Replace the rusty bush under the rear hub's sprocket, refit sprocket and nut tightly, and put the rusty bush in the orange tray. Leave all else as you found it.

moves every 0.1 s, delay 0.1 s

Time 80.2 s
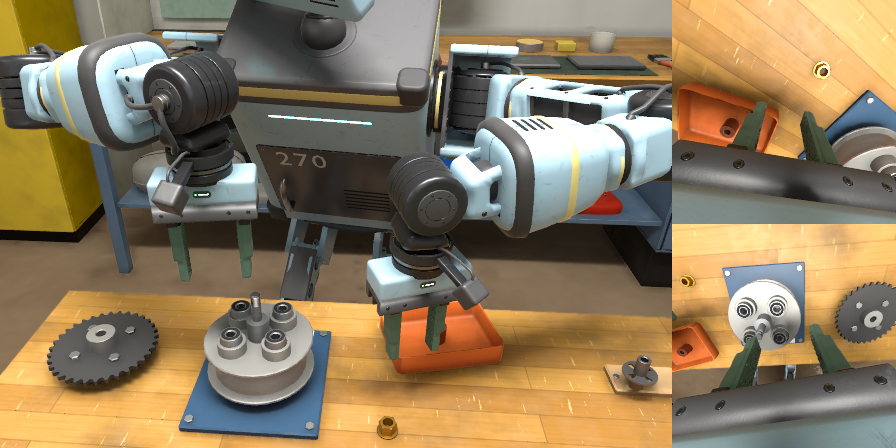C530 R461596389500600499400500493060e402553434 L521621381500600501404500471042e596557405

R450501514500503501500 L483520467
R450501514500503501500 L489519479
R449501515500503500500 L495512490
R451504515501503500500e467506530
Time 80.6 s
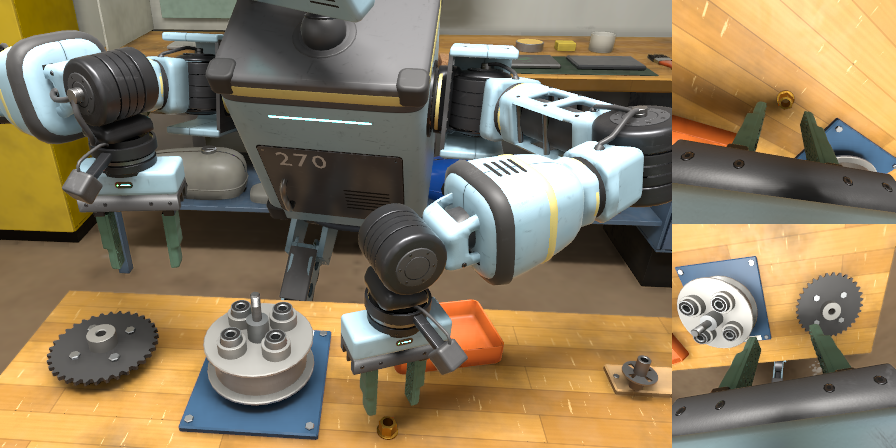C530 R438596395500600499400500497060e384555445 L515629368500600500404500471042e585562400

R454513513501503500500e471506530
R460524511500504500500e474513528
R473536507500504500500e482519518
R486543503500503501500e490519510 Le498496500
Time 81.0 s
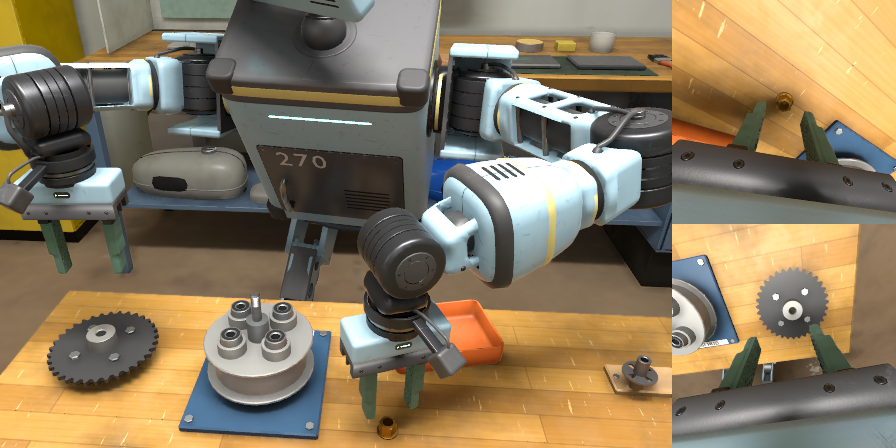C530 R419604401500600500400500503060e371559458 L515629368500600500404500471042e585563400

R495539501500503501500
R499528500500503500500 L500500499
R500516501
R500504500
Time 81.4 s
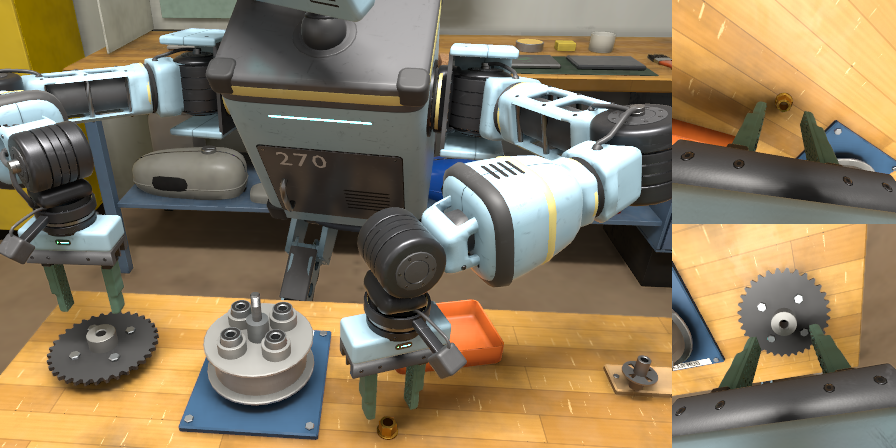C530 R417620402500600500400500507060e368567460 L515629368500600500404500471042e585562400

hold
hold
R500510500500501500494
R500520500
R500524500
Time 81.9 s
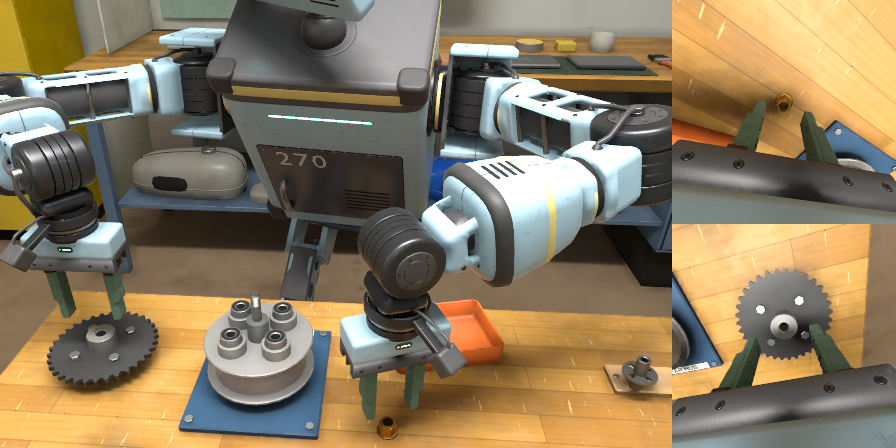C530 R417623402500600500400500507054e368568461 L515629368500600500404500471042e585562400

R500524500
R500520500
R500514500
R500507500
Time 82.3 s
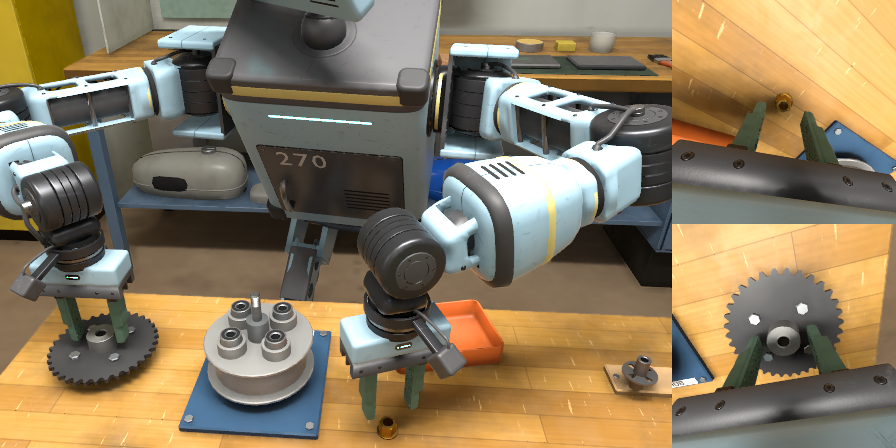C530 R417632402500600500400499507054e368573460 L515629368500600500404500471042e585562400

hold
hold
R500500500500500500460
R500500500500500500460
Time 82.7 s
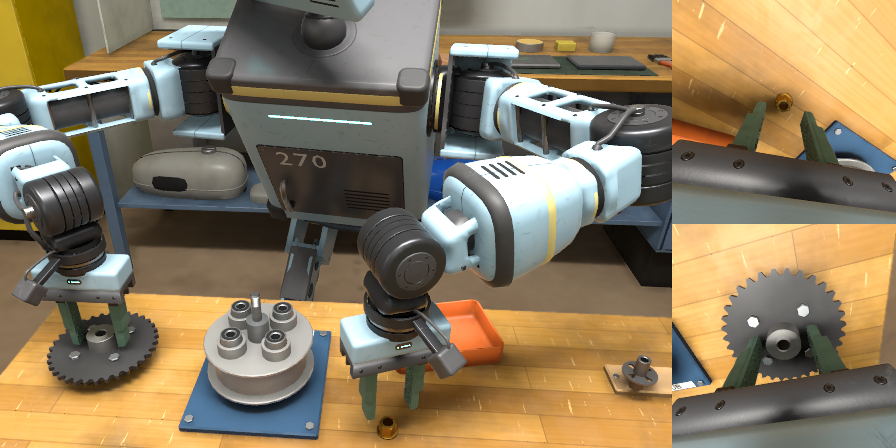C530 R417633402500600500400500507052e368574461 L515629368500600500404500471042e585562400

R500500500500500500460
R499500500500500500490
R500500500500500500490
R500500500500500500490
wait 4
R500490500e499492501
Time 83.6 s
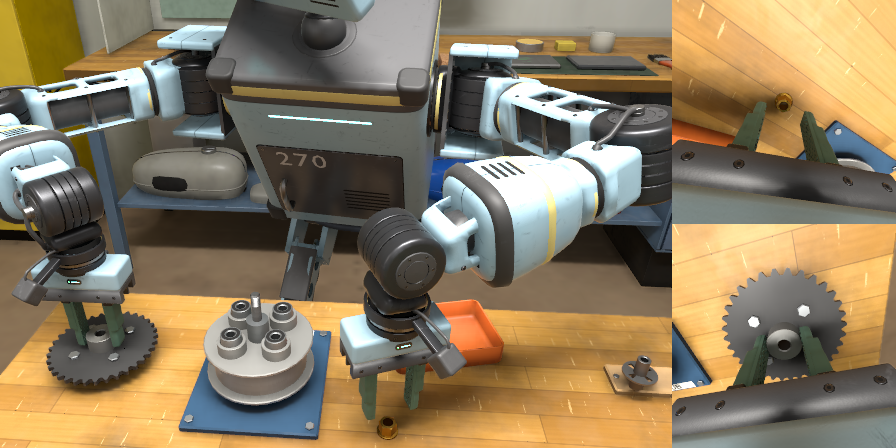C530 R417633402500600500400500507038e368574461 L515629368500600500404500471042e585562400

R500479500
R500460499
R501446500
R504440499
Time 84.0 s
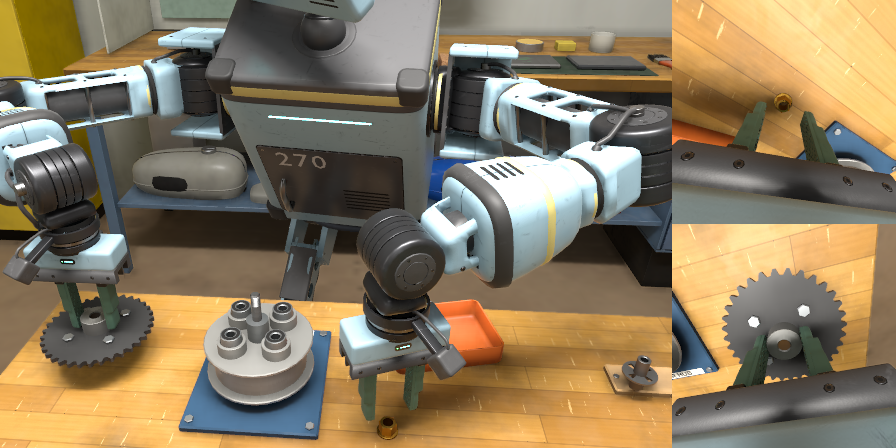C530 R417623402500600500400500508038e368570461 L515629368500600500404500471042e585562400

R509442498e507474494 Le500499500
R519446497e513472488
R530452495e519476481
R541465493e525482475
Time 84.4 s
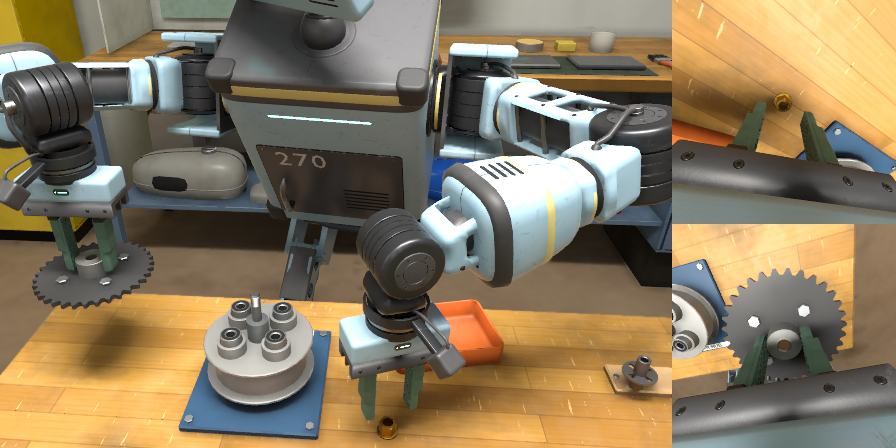C530 R422599401500600500400500508038e371559458 L515629368500600500404500471042e585562400

R548477490e530485472
R553488490e534489471
R554494490e537490472
R554497490e539491474
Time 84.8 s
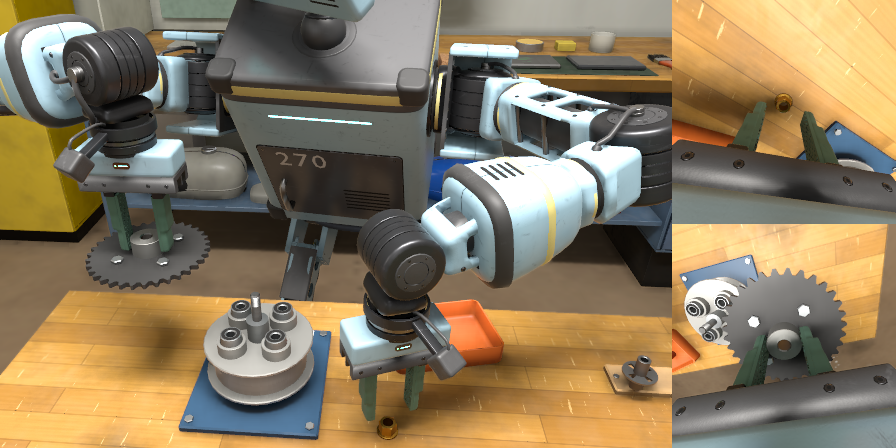C530 R444592396500600500400500508038e384553445 L515629368500600500404500471042e585562400

R554498490e542493475
R552501491e541498478
R548505491e538501482
R531514494e525505488
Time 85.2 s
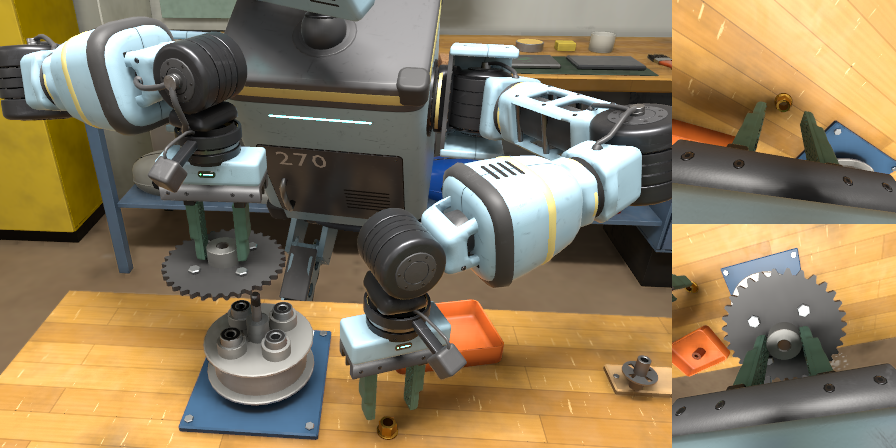C530 R468593392500600500400500508038e402550434 L515629368500600500404500471042e584562400

R512519498e507510495
R500512500e499506499
R498502500e499501500
Re501497500
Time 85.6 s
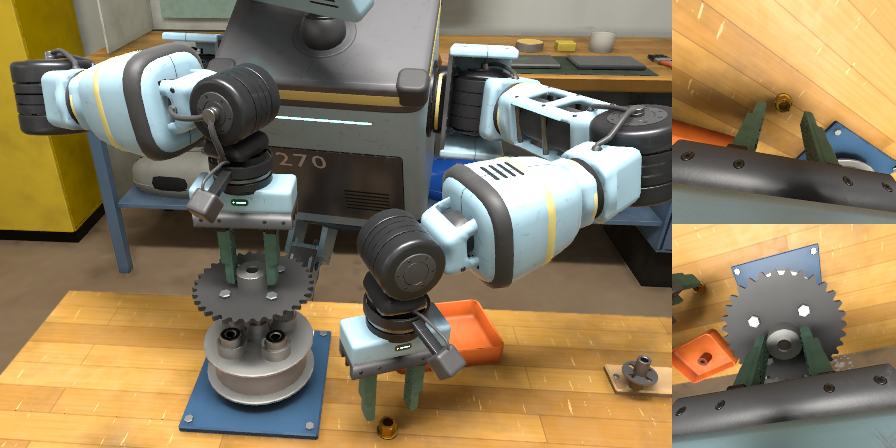C530 R473600390500600500400500508038e409554431 L515629368500600500404500471042e585562400

hold
hold
R500500501 L499508502500500500494
R500505501 L499515502
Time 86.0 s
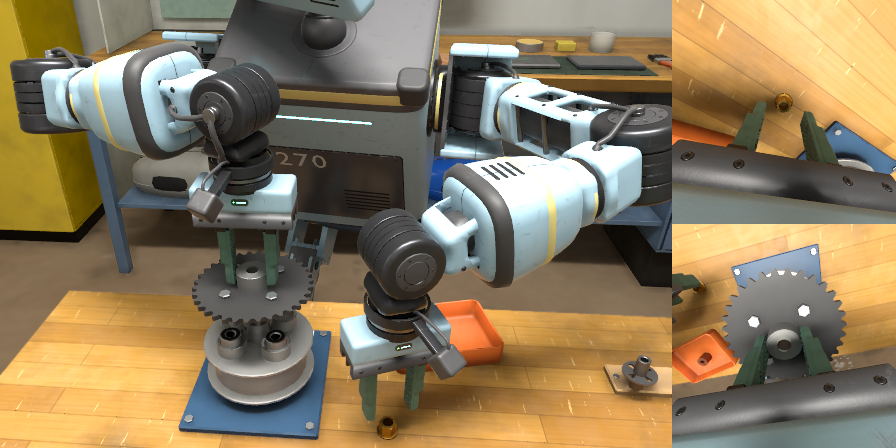C530 R473600390500600500400500508038e409553431 L515629368500600500404500471042e585562400

R500508501 L500517502
R500508501501500500500 L500514501
R500509501 L500511501
R500510500 L500509500
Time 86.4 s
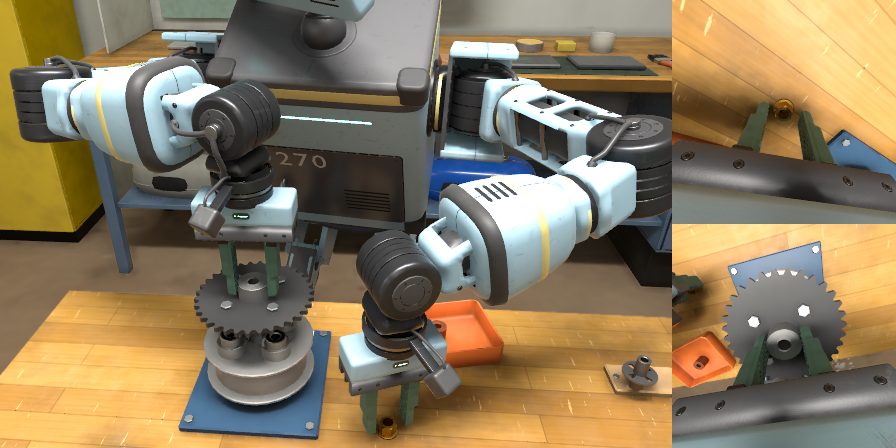C530 R473605391500600500400500508038e408556431 L515636369500600500404500471036e584565399

R500510500 L500505500
R500510501
R500511501
R499512501
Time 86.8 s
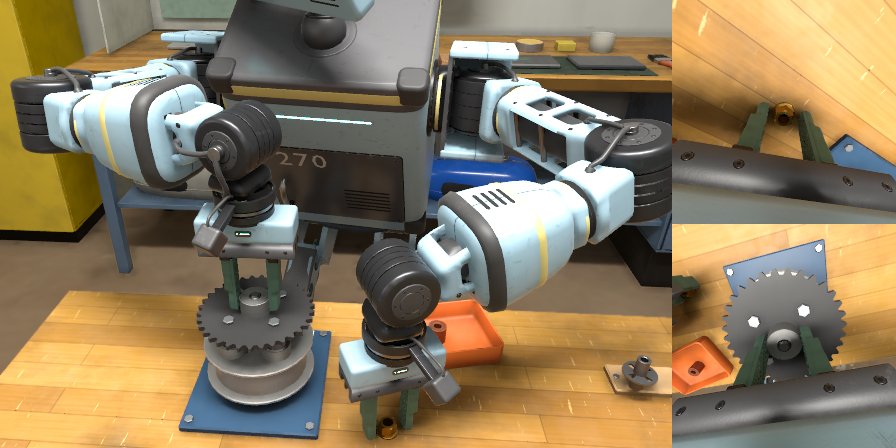C530 R474610391500600500400500507038e408559430 L515638368500600500404500471036e584566399

R499508500
hold
hold
L500500500500500500464
hold
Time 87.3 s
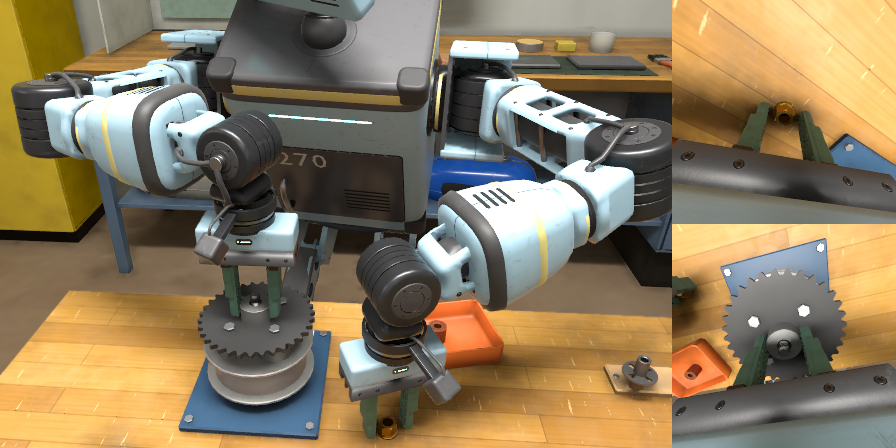C530 R473612391500600500400500507038e407561430 L515638369500600500404500471036e584566399

hold
hold
hold
hold
R499502500501500500524
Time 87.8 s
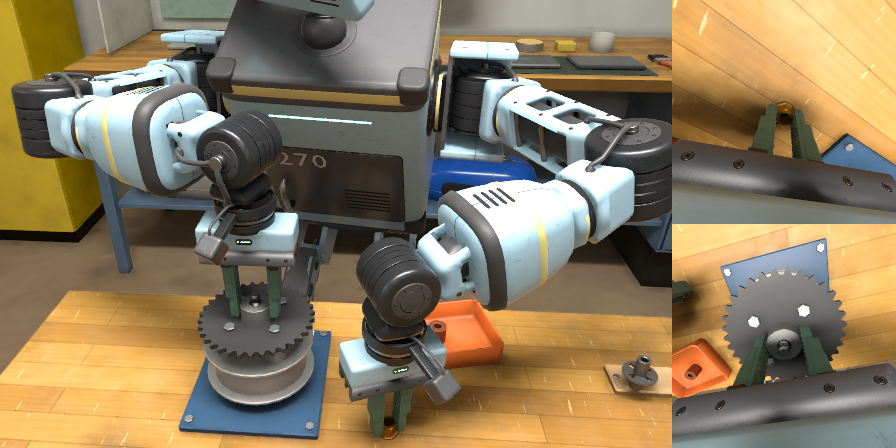C530 R473612391500600500400500507038e407561430 L515638369500600500404500471018e584566399

R499499500 L500498499500499500500
L500486499500492500500
R500496501 L500471500500485500500
R501486501500500500500e500490501 L500457500500483499500
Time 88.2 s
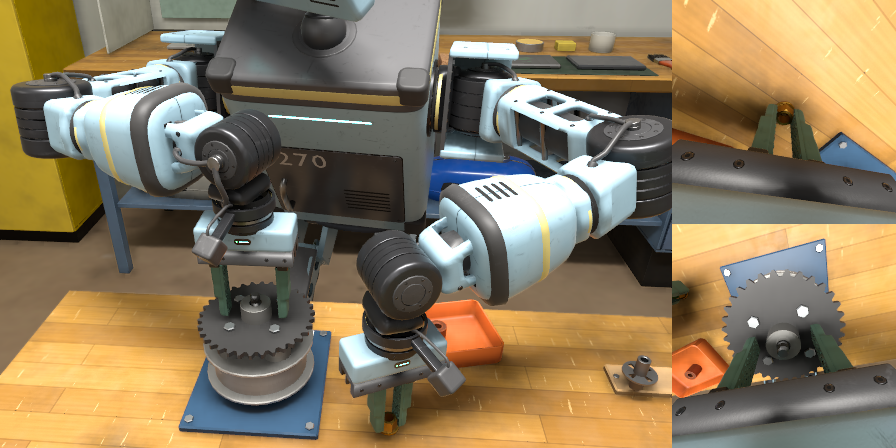C530 R473612391500600500400500507062e407561430 L515634368500600500407500463018e584565399

R499472501e500482503 L499448500500483499500e499486500
R491462504e494479506 L498445501500483500500e499473505
R481461507e485481510 L496447502501482500500e495466506
R466473512e471489516 L486450507500482500500e488470504
